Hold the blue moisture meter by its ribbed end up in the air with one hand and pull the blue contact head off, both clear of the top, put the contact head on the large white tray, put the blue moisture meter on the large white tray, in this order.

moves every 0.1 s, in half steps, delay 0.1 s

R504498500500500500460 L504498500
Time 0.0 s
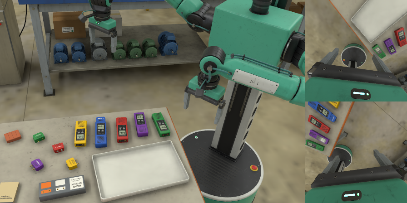C539 R457669544500600501419499559110e485604632 L553677450501600500419501559110e641635427

R504506502498498502460
R506518504492496506460
R509538511485494509479
R511558515479492511500 L502498502
R511562513479490511500
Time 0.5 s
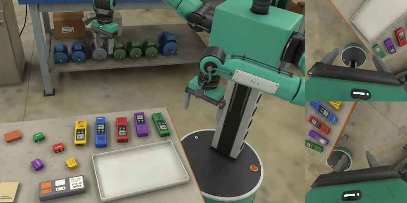C539 R459677546495599491417501555062e484615641 L553677450501600500419501559110e641635427

R511554511481490509500
R512544509483492509500
R512542507486494507500
R512538501488492507500e503564520
R510534501490492505500e513488517
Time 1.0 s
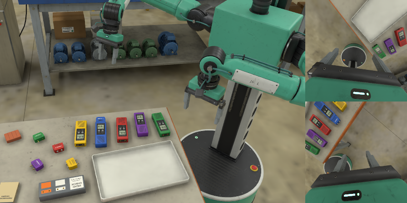C539 R461690547489596475413503549062e483639652 L553677450501600500419501559110e641635427

R510530505490494505500e519460519
R510532503490494505500e513472511
R510534503490492505500
R511544491490490503500
R514562469490482501500
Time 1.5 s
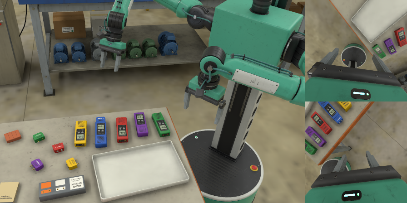C539 R463701546487592464409503541062e487633656 L553677450501600500419501559110e641635427

R517568451494478502500
R511550445502482500500
R509532442508486496500e470676434
R510522434512488497500e473658406
R509512420520486497500e471640370
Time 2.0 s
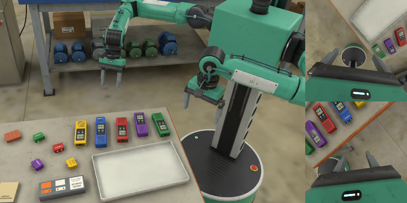C539 R465714530495593465403504525062e479672641 L552677450501600500420501559110e641635427

R507508412526486496500
R505504406528486496500
R504502404530484498500
R504502404530484498500e489512337
R504500404530486500500e489474351
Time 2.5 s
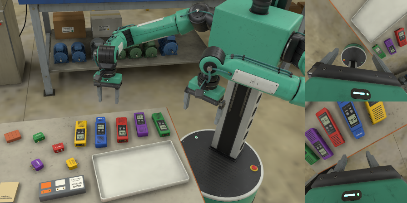C539 R465716504503600491401504512062e474689598 L552678450501600500419501559110e641635427

R501500408530486502500e490444361
R499498408528486502500e500432364
R497498406528484502500e514426359
R497500408528484504500e528424355
R497500410528486504500
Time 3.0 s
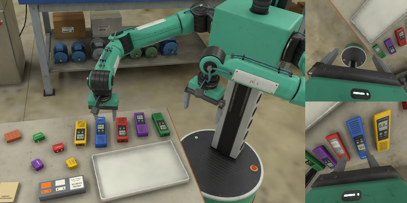C539 R465717478501598520400502497062e476671559 L553678450501600500419501559110e641635427

R495498414526488503500
R498498426522488505500
R499500444518490505500
R498500464512494505500
R499500480506496502500
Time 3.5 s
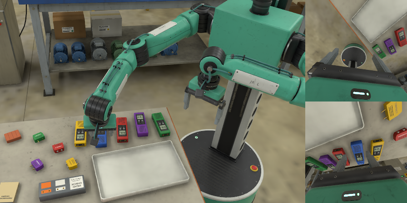C539 R464716459496592540401501488062e496662526 L553678450501600500419501559110e641635427

hold
hold
hold
hold
hold
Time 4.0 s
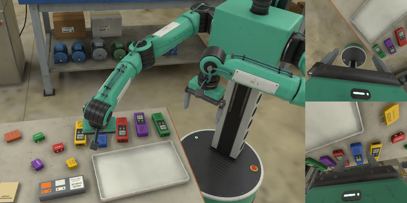C539 R464717458495591540401500487062e499662523 L553677450501600500419501559110e641635427

R506500506
hold
R504498506
hold
hold
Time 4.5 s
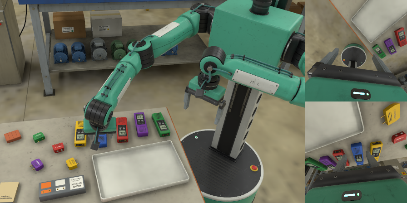C539 R464717458495591540401500487062e498662524 L553677450501600500419501559110e641635427

R499514510
R497532516
R495548520
R497550518500498502500
R501540514
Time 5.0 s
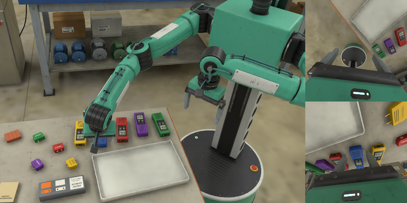C539 R463726461494591540401500487062e496668527 L553678450501600500419501559110e641635427

R503526510500500500500
R504514506
R502506504
R502502504
hold
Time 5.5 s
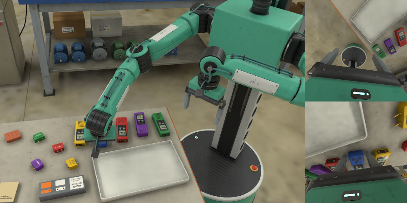C539 R463731462494591541401500487062e496670528 L553677450501600500419501559110e641635427

hold
R504498502500500500460
R504498502500500500460
R502496502500500500460
R502496504500500500490
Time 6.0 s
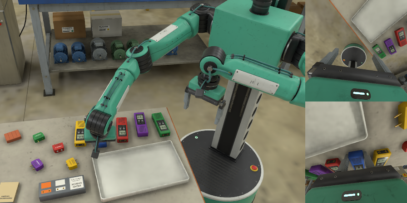C539 R463731462495591541401500487045e497670528 L553677450501600500419501559110e641635427

R504494504500500500490
R504482504500500500490
R504464502
R506444502500506500500
R508430502500512500500e500464492
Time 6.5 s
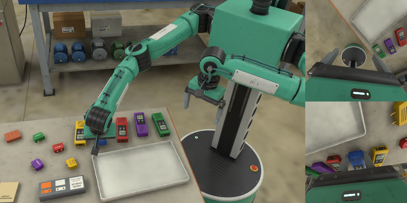C539 R463724462495591540401500488044e495668529 L553678450501600500419501559110e641635427

R512436503500522500500e505464486
R514448501500532500500
R516460501502536500500
R514468501502536500500
R514476499500534500500
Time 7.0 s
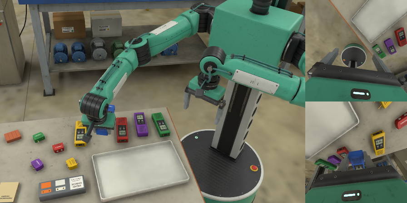C539 R466712461507591540401500517044e495661527 L553678450501600500419501559110e641635427

R516478501500534500500
R516480501500536500500e509482488
R514482501500536500500e507480490 L500498504500500500460
R514480499500536500500e508488492 L496500504498506502460
R514484499500536500500e506494494 L488502503494512506460
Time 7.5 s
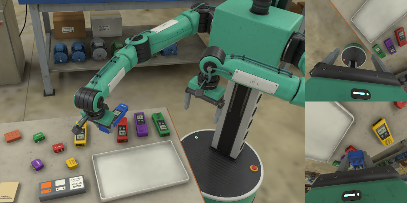C539 R469707460520591535413500549044e495658527 L552678450500600500421501561082e641635428

R514486501500534498500e502494498 L476504507489520509477
R514486501500534498500 L465506508487526511500
R514486499500536500500 L459506508487530513500
R514488499500536500500 L457506510487532515500
R514490499500534498500 L455506511489532515500
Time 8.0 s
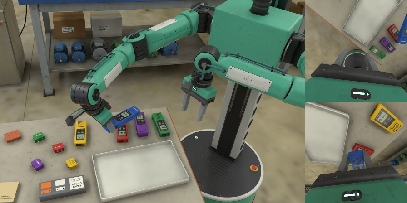C539 R472704459530592526435500576044e491658531 L542680452488599490438500579059e636636429

R514490499500534498500 L455506511489532517500
R514490497500536500500 L455506511489532517500
R514490497500536500500 L457506512491532518500e490514501
R512488497500536498500 L455508511493532520500e494516500
R512488497500534498500 L453508513493534520500
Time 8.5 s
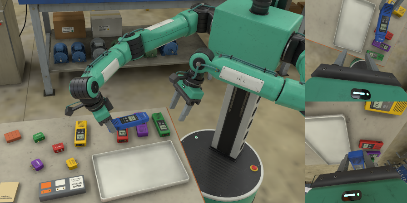C539 R475702457537592516461500592044e488660535 L530682454471595488462500593059e633639430

R512492497500532500500 L453508513495532520500
R510492497500530500500 L451508513497530520500
R508490498500526498500 L453508511497528518500
R508492498500520498500 L457508510497522514500
R506494500500514500500 L466506506499514510500
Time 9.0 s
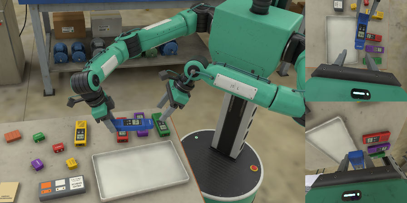C539 R477700456540591505489500599044e484663541 L517685457453588495491500600059e630645430

R506494500500508500500 L476506503
L490502501
L500500500
L504498500
hold
hold
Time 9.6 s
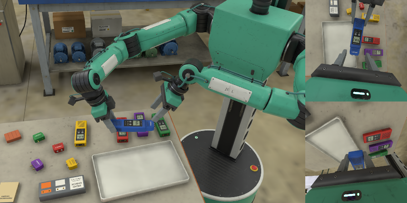C539 R477700456540591503494500600044e483663542 L512686458450587497495500600059e627648431

hold
R502496500 L504496502
R502494500
L504496500
hold
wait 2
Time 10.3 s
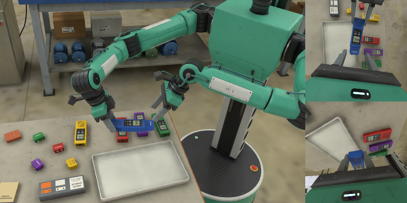C539 R477699456540591503494500600044e483663542 L512686458450587497495500600059e627648431

L500514498
L494530496
L490542495e492520504
L490546497
L494536500
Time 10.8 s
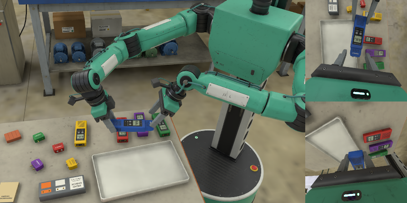C539 R477700456540591503494500600044e483663542 L510695456450587498495500600059e626652432

L496522500
L500512502
L500506502
hold
L502500500
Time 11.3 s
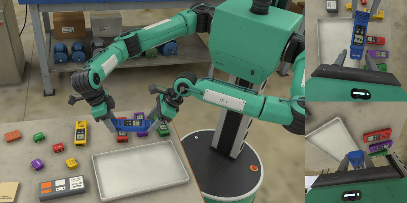C539 R477699456540591503494500600044e483663542 L509699456450587498495500600059e625654432

L504498500500500500460
L504498500500500500460
L502498502500500500460
L502498500500500500460
L504498500
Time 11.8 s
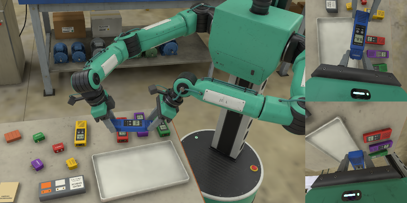C539 R477700456540592503494500600044e483663542 L509699456451587498495500600039e625654432

L512498501
L520498501
L530498502
L538498502
L540498502
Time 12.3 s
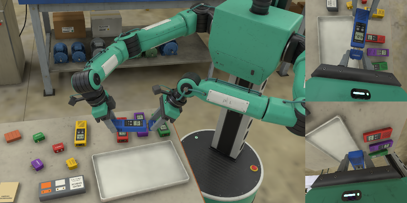C539 R477700456541591503494500600044e483663542 L514699456450587498495500600039e630654430

L536496504
L530498504
L520498503
L510498501
hold
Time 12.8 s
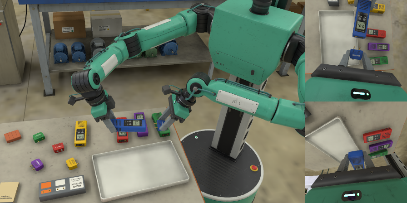C539 R477699456540591503494500600044e483663542 L520699457450587498495500600039e635655428

hold
hold
L506504494498496500500
L509510486498490500500
L511518477500482500500e510502497
L516530469500476502500
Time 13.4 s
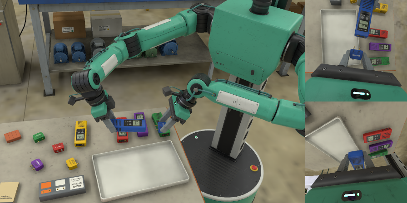C539 R477699456540591503494500600044e483663542 L521701455451587494489500599039e636655428

L518552463500474502500
L518574463500474500500
L511582477500482500500
L506578492
L504566498e498532506
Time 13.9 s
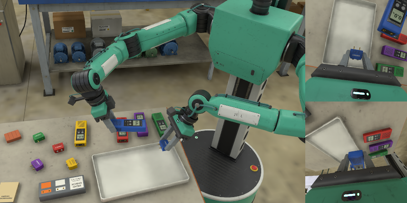C539 R477699455540591503494500600044e483663542 L524719446453587485470500595039e639665428

L502550500
L502532502
L502520502
L502512500
L502506500
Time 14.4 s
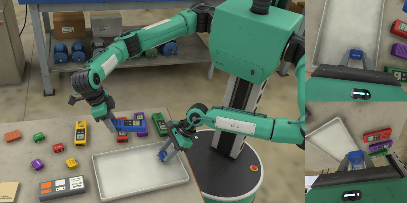C539 R477700456540591503494500600044e483663542 L525729446453587485470500595039e639669429

L502502502
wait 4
L502500500
L502502500
L502498500
hold
hold
hold
L502498502
hold
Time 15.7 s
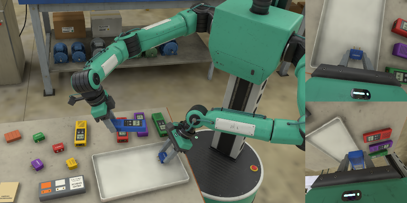C539 R477699456540591503494500600044e483663542 L525731446453587485470500595039e639670429

L502498502500500500519
hold
hold
hold
L502494500
L502480500
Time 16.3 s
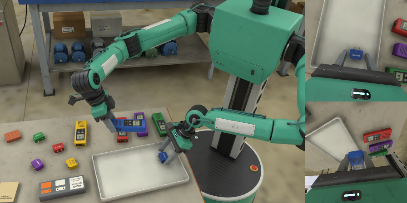C539 R477699456540591503494500600044e483663542 L525730446453587485470500595058e639670429

L504462502
R508500494500506500500 L504438502
R515504485500512500500 L508416502
R524508473500520500500 L518404503e509446490
R530512464500526500500 L530400504
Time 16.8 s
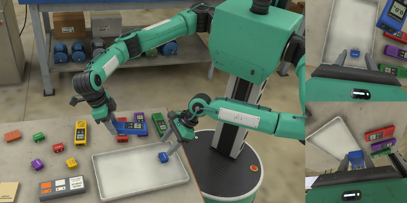C539 R479701452540591499503499600044e484664541 L526712446453587485469500595058e641660427

R535514454500532500500 L538414506
R539520448500536502500 L540434508500500500500
R539534448500536502500 L532454506
R537550450500534500500 L520470503
R524568465498524500500 L510488503
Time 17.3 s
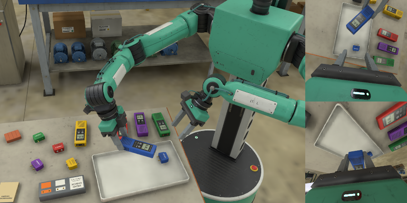C539 R489710438537592487535499594044e490670535 L535696448452587485469500595058e648652425

R515580483498514500500
R506574496e514530493 L500498502
R504558500e515518491
R502540502
R502524502
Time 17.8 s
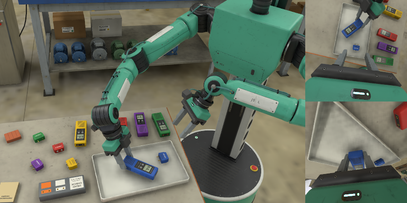C539 R491727435537592485541499591044e492677535 L535695448453587485469500595058e648652425

R502514502
R502506502
R502502504
hold
hold
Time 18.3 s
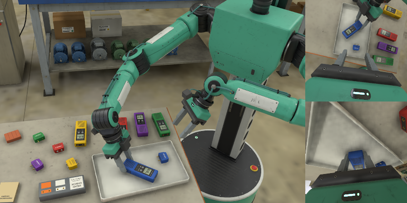C539 R491730435537591484541499591044e493679535 L535696448453587485469500595058e648652425

hold
hold
hold
L500498502
hold
hold
hold
R502498502500500500500
hold
hold
hold
hold
hold
hold
hold
R502498502500500500518
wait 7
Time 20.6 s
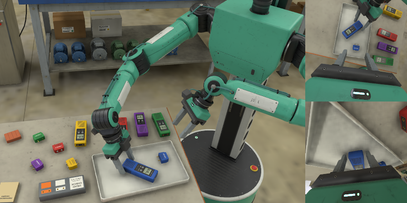C539 R491730435537591484541499591062e493679535 L534696448453587485469500595058e647652425

R502494502
R502482502502500502500
R502466504
R500442504
R498422504
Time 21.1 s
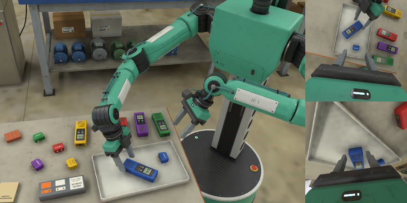C539 R491723435537592485541499591062e492676535 L534696448453587485469500595058e647652425

R496408504
R492408506
R490418507
R492434508e496458494
R494454506e500470494
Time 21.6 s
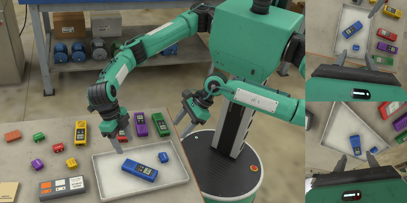C539 R489702436537592485541499591062e490667534 L535696448453587485469500595058e647652425

R496470506
R500486504
hold
hold
hold
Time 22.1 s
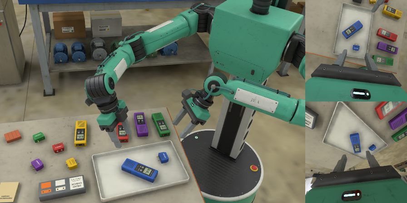C539 R487697436537592485541499591062e489663534 L534696448453587485469500595058e647652425

hold
hold
hold
hold
hold
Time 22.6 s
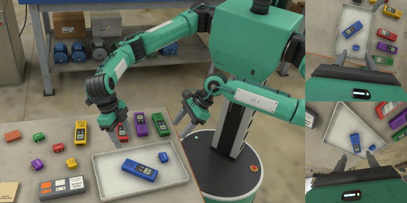C539 R487697436537592485541499591062e489663534 L534696448453587485469500595058e647652425

done
